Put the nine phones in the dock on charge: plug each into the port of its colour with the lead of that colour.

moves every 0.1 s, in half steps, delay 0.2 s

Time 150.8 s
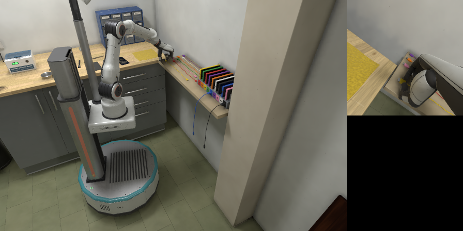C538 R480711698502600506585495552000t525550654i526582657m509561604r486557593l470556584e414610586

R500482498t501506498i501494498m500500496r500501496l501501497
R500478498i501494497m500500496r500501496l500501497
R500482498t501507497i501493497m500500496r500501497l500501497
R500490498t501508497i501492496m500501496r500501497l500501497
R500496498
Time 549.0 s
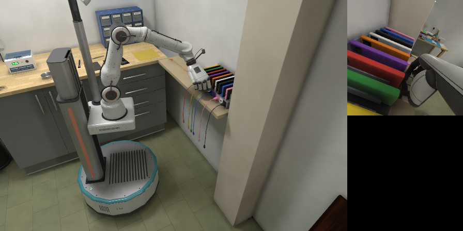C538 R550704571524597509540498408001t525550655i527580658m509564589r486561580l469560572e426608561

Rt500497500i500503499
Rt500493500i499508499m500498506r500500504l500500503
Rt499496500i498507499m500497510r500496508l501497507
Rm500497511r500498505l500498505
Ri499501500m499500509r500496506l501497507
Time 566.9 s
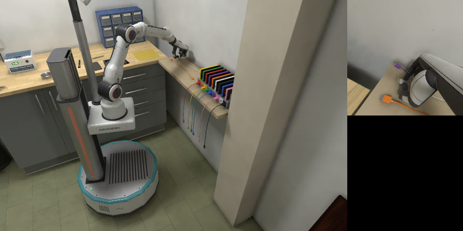C538 R509706705498599515588495547001t524550655i526581658m509564590r486560580l469559573e428618593

R497446486500506500500
R495428484500508500500
R494416480500512500500
R496400474500514500500
R496388470498516500500
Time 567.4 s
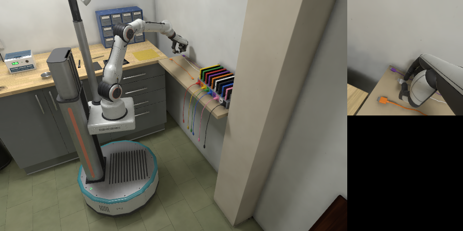C538 R509692702499599516591494542001t524550655i526581658m509564590r486560580l469559573e425616589

R495372466498520500500
R495362462498522500500
R497358458498522500500
R496356454498524500500
R496364446498526500500
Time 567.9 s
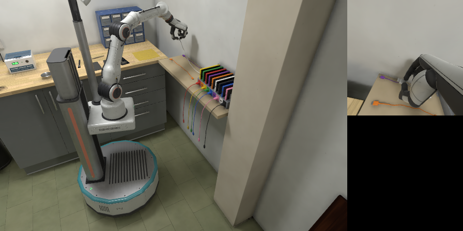C538 R508660694502599516597494525001t524550655i526581658m509564590r486560580l469559573e421612584

R495378438498526500500
R498392426498528500500
R499404416498528500500
R498422408498528500500
R500436398496530502500
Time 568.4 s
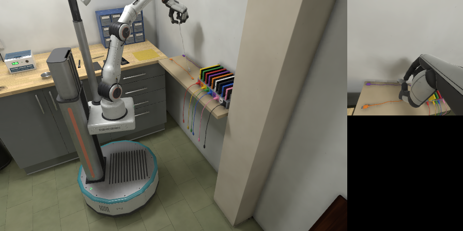C538 R508627677507598516600493500001t524550655i526581658m509564590r486560580l469559573e421612584

R501450386496532502500
R502464375498534500500
R501480363498534500500
R502490355496534502500
R504494355496534502500
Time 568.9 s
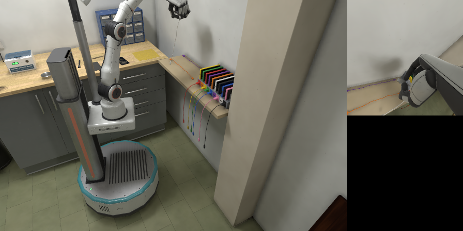C538 R509613648511598514596494471001t524550655i526581658m509564590r486560580l469559573e417609576

R504500353496536500500
R506506355496534500500
R511514359496534500500
R515524364496532502500
R519534370496530502500
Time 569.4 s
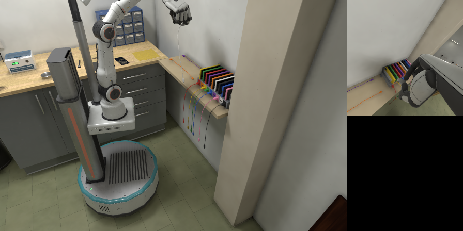C538 R512614610514598511582495443001t524550655i526581658m509564590r486560580l469559573e407604559

R526546375496528500500
R530558377496526500500
R537568385498524500500
R541578392498524500500
R546590398498522498500
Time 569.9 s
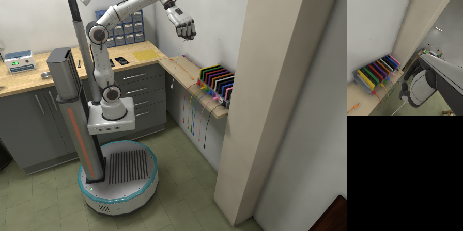C538 R519625577515599508566496425001t524550655i526581658m509564590r486560580l469559573e398603552

R550602404498520498500
R553608409498518498500
R555614411498516498500
R554612421498514498500
R553608431498514498500
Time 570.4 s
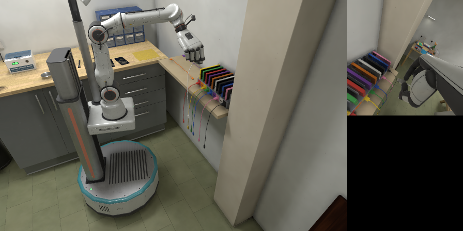C538 R532651552516599506552497414001t524550655i526581658m509564590r486560580l469559573e400603552

R549604442498512498500
R546602450498510498500
R543596462500510498500
R540588473500508498500
R535576481
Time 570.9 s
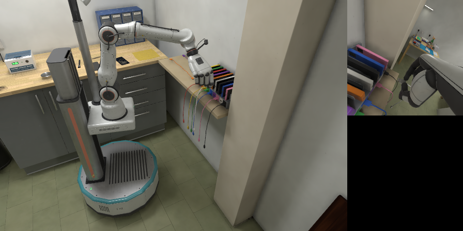C538 R546679536516599504543497410001t524550655i526581658m509564590r486560580l469559573e414605553

R529568488498504498500
R524554498
R518544505
R514532505
R510524503
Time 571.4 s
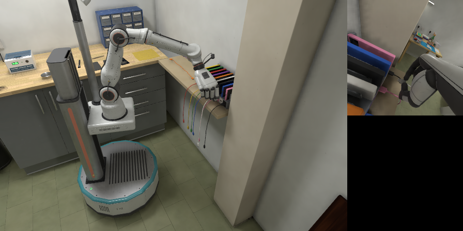C538 R555697533516599503539496408001t524550655i526581658m509564590r486560580l469559573e427608554

R506516502
R502508502
hold
hold
hold
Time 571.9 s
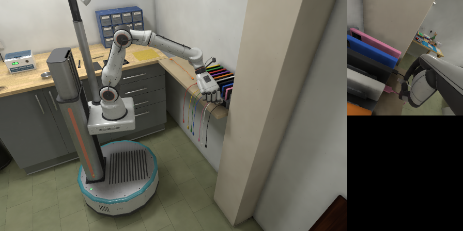C538 R558703534517599503539496408001t524550655i526581658m509564590r486560580l469559573e432609554

hold
hold
hold
hold
hold
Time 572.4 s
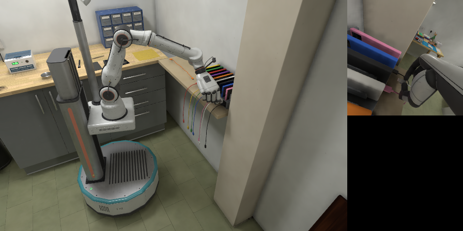C538 R558703534517599503539496408001t524550655i526581658m509564590r486560580l469559573e431609554

hold
hold
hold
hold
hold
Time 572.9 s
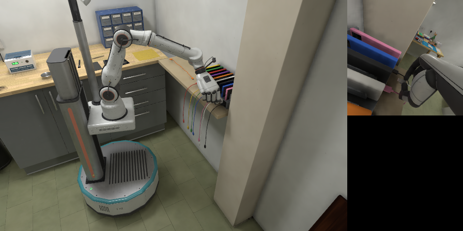C538 R558703534517599503539496408001t524550655i526581658m509564590r486560580l469559573e431609554

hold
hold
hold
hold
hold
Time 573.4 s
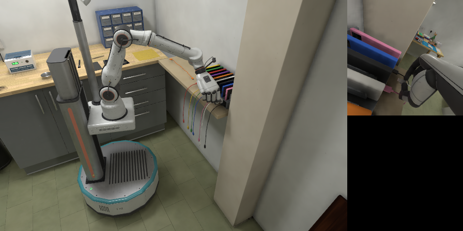C538 R558703534517599503539496408001t524550655i526581658m509564590r486560580l469559573e431609554

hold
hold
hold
R504502504t502513494i503487493r500501499
R513504507500498500500m500500499
R517506509t502514494
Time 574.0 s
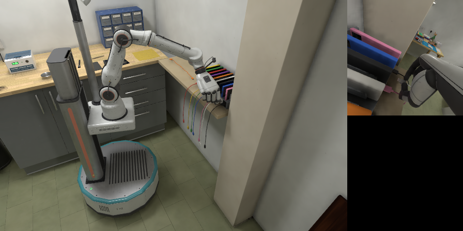C538 R558703534517599503539496408001t524550655i526581658m509564590r486560580l469559573e431609554

R519506510500498502500i502486492
R519506510500498502500
R517502509500498500500
R510500505
R504498504
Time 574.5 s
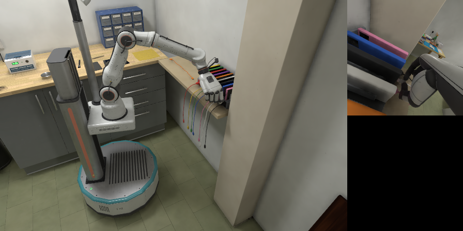C538 R562705537515599503541497409001t524550655i527581658m509564589r486561580l469559573e437612555

hold
hold
hold
hold
hold
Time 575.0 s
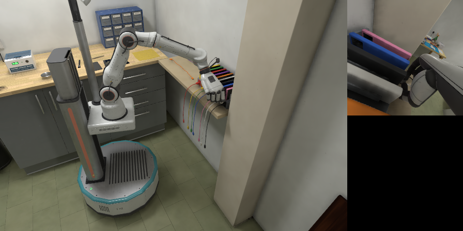C538 R564705538516599503541496409001t524550655i526581658m509564589r486561580l469559573e438612555

hold
R500498500
hold
R500498502
hold
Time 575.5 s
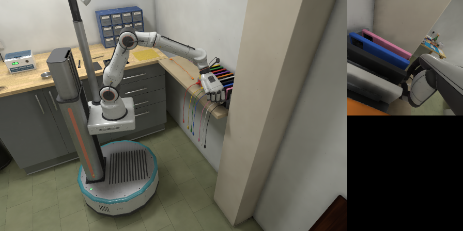C538 R564705538516599503541496409001t524550655i526581658m509564589r486561580l469559573e438612555

R502498502
hold
hold
hold
R500498502
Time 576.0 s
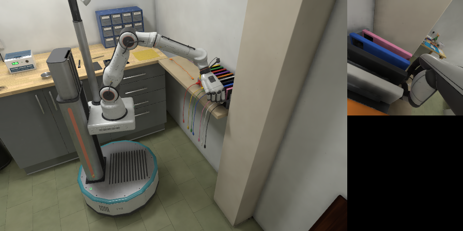C538 R565705538516599503541497409001t523550655i526581658m509564589r486561580l469559573e438613555

hold
hold
R500498502500502500500t505514493i502487493
R500498500500504500500
R500498500500506500500
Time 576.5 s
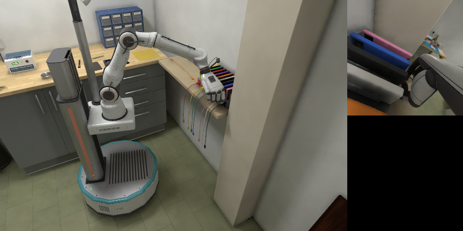C538 R565705538516599503541496409001t523550655i526581658m509564589r486561580l469559573e438613555

R500498500500508498500
R500498500500508498500
hold
hold
R500500498500502500500
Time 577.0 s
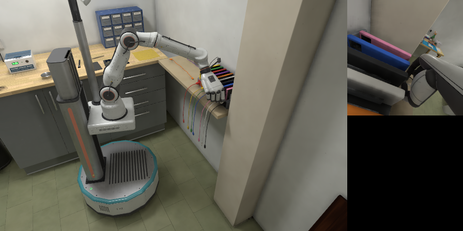C538 R565705538517599502536496407001t524550655i526581658m509564589r486561580l469559573e439613556

hold
hold
hold
R500498498500498500500
hold
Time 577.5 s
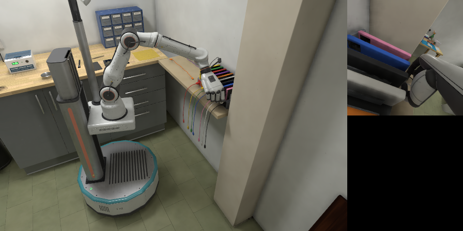C538 R565705538517599502535496406001t524550655i526581658m509564589r486561580l469559573e440613556

R500500496
hold
hold
R500498498500498500500
hold
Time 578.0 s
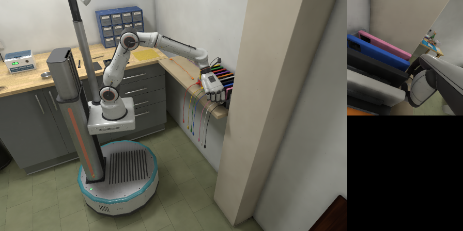C538 R565705538517599502536496407001t524550655i526581658m509564589r486561580l469559573e440613556

hold
hold
Rt503517491i502485491
R498498500t504521489i503481489
Rt505522488
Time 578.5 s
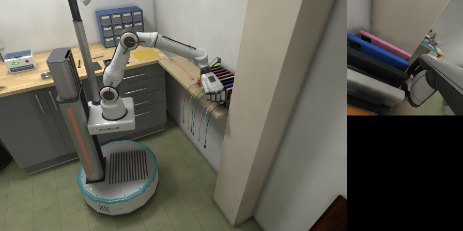C538 R565705538516599503537496407001t524550655i526581658m509564589r486561580l469559573e440613556

R500498502
R502498504500498500500i501481488
R502498502500496500500i500480487
R500500502
Ri504480487
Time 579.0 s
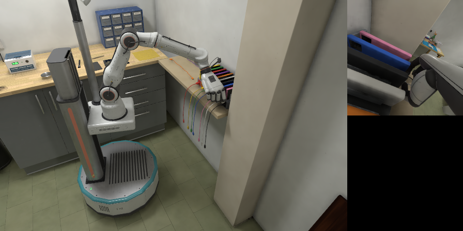C538 R565705538516599503537496407000t523551655i528581658m509564589r486561580l469559573e440613556

hold
hold
hold
R500498500t504519490i499479486
hold
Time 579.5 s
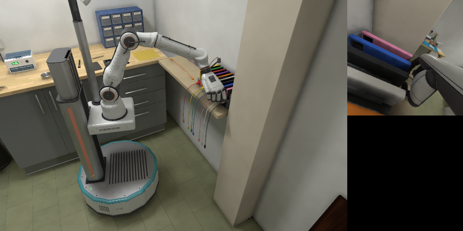C538 R565705538516599503538496408000t525552654i531581659m509564589r486561580l469559573e440613556

hold
hold
hold
hold
hold
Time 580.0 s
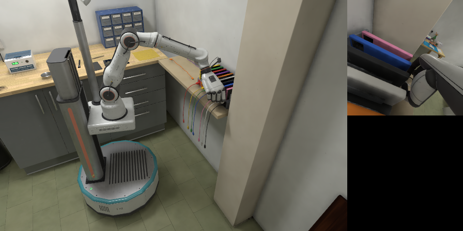C538 R565705538516599503538496408000t524551655i526581658m509564589r486561580l469559573e440613556

hold
hold
R496498498500498500500t505520490i503481488
R494498498t505518491i503482489l500500499
R492498497502498500500t505516492i502483490
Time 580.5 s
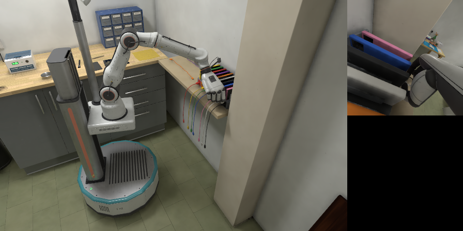C538 R565705538516599503538496408000t524551655i526581658m509564589r486561580l469559573e440613556

R490498497500496500500t503515493
R488498495500496500500t503514493i500484490
R486496495500496500500t502514493i500485490
R488496495500496500500t502514493i501486491
R492498497500496500500i503487492
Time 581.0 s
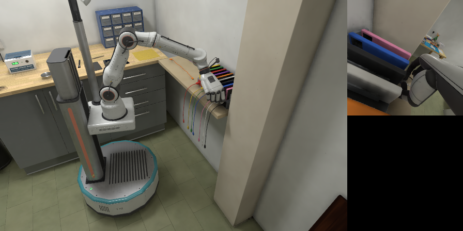C538 R564705538516599504541497409000t527551655i527581659m509564589r486561579l468559572e437612555

hold
R496498498t501513493
hold
Rt500513493
hold
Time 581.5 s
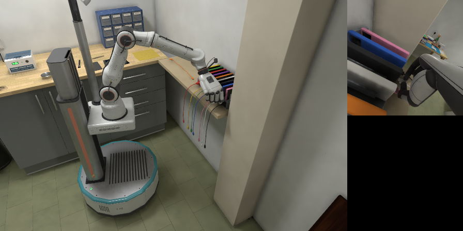C538 R562705537516599504544497410001t528551656i526581658m509564589r486561579l468559572e435611555

hold
hold
hold
hold
hold
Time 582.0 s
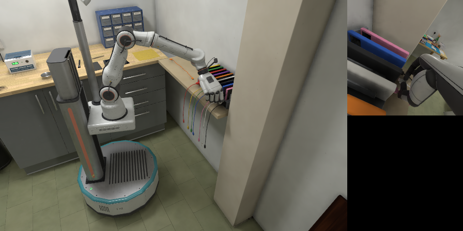C538 R562705537516599504543497410001t528551656i526581658m509564589r486561579l468559572e435611555

hold
hold
hold
R500498500500494498500
R504498502498488496500
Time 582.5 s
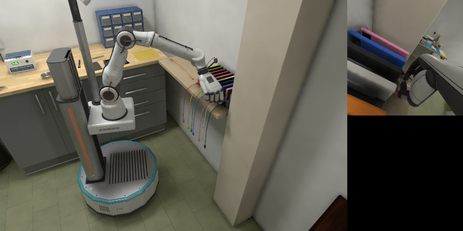C538 R562705537516599504543497410001t528551656i526581658m509564589r486561579l468559572e435611554

R506498502498486496500
R506498502498488498500
R504498502500492498500t499513493
R504498504
R502498502
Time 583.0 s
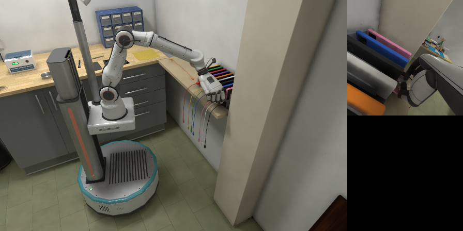C538 R563705537517598504551494414001t528551656i526581658m509564589r486561579l468559572e434611554

hold
hold
hold
hold
hold
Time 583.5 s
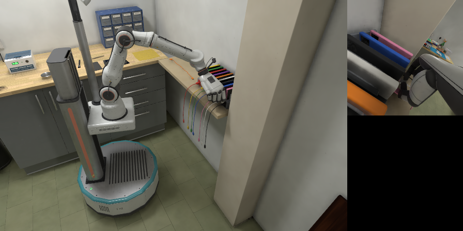C538 R564705538518598505553494415001t527551656i526581658m509564589r486561579l468559572e434611554

hold
R500498500
hold
R500498502t498513493
R500498502
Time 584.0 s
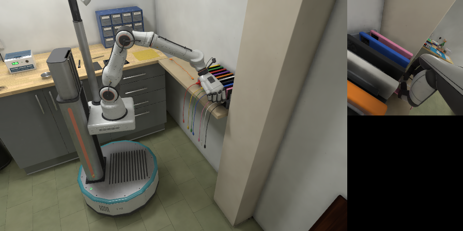C538 R565705538518598505553494415001t527551656i526581658m509564589r486561579l468559572e434611554

R500498500
hold
hold
hold
hold
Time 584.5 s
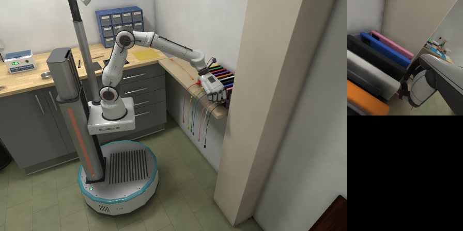C538 R565705538518598504553494415001t524550655i526581658m509564589r486561579l468559572e435611554

hold
hold
hold
hold
hold
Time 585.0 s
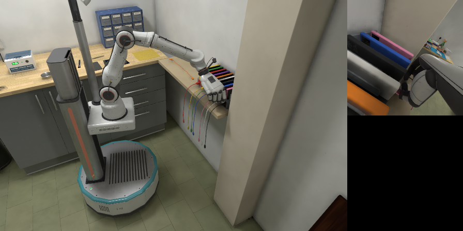C538 R565705538518598505553494415001t524550655i526581658m509564589r486561579l468559572e435611554

hold
R500498500
hold
hold
hold
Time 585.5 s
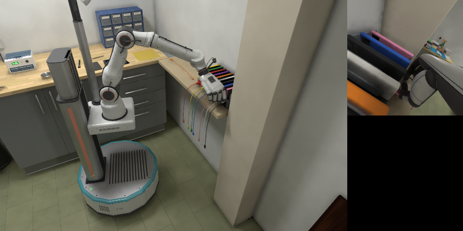C538 R565705538518598505553494415001t524550655i526581658m509564589r486561579l468559572e435611554

R500498500500502500500
R500500500500504500500
R498500498500506500500
R498500498500506500500
R500500500500504500500
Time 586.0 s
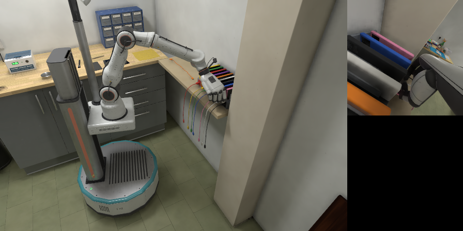C538 R566705538518598504552494414001t524550655i526581658m509564589r486561579l468559572e436611554

R498500500500504500500
Rt503513494
R498500500
hold
hold
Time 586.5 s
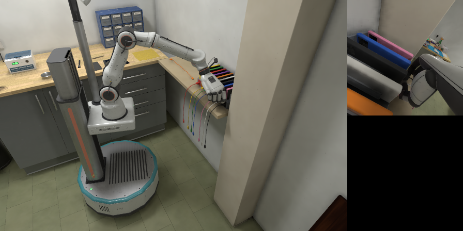C538 R565705538518598504548495412001t524550655i526581658m509564589r486561579l468559572e436612555

hold
R498500500500504500500
R500500500500506500500
R500500500498506500500
R500500498498506500500
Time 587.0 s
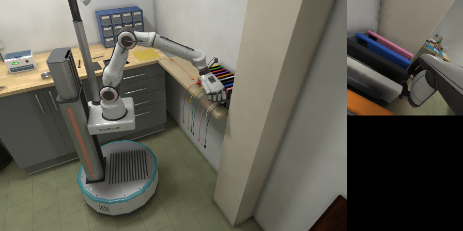C538 R565705538518598504547495412001t524550655i526581658m509564589r486561579l468559572e437612555

hold
R498498500500502500500
R498498500
hold
hold
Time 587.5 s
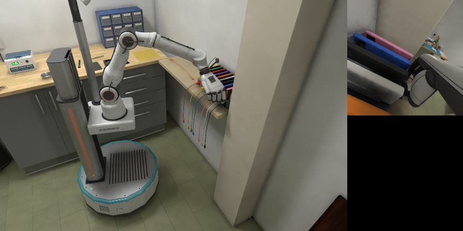C538 R566705538518598502544494410001t524550656i526581658m509564589r486561579l468559572e438612555

hold
hold
hold
hold
R500498500
hold
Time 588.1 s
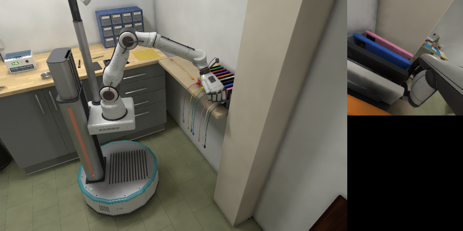C538 R566705538518598502544494410001t524550656i526581658m509564589r486561579l468559572e438612555

hold
R500496500
hold
hold
Rt504514493i502488493
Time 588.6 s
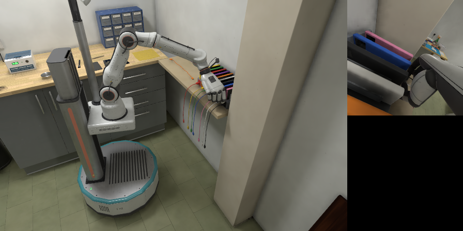C538 R566705538518598502544494410001t524550656i526581658m509564589r486561579l468559572e438612555

hold
hold
R500496500
hold
hold
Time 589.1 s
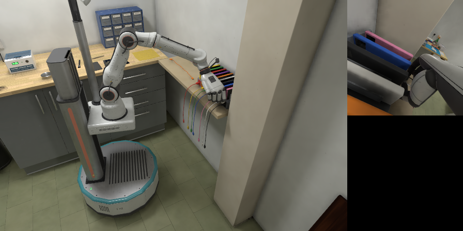C538 R566705538518598502544494410001t524550656i526581658m509564589r486561579l468559572e438612555

R500496500
hold
hold
hold
R500496500
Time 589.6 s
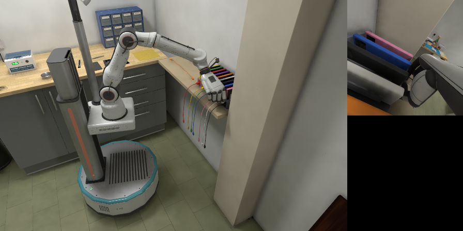C538 R566705538518598502544494410001t524550656i526581658m509564589r486561579l468559572e438612555

hold
hold
hold
R500494500
hold
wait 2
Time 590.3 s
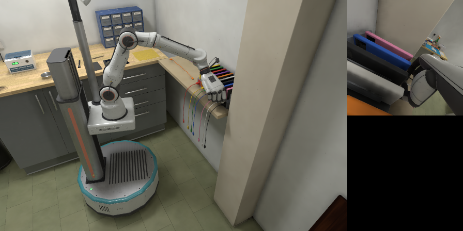C538 R566704538518598502544494410001t524550656i526581658m509564589r486561579l468559572e438612555

hold
hold
hold
R498498500
R498498500502502500500
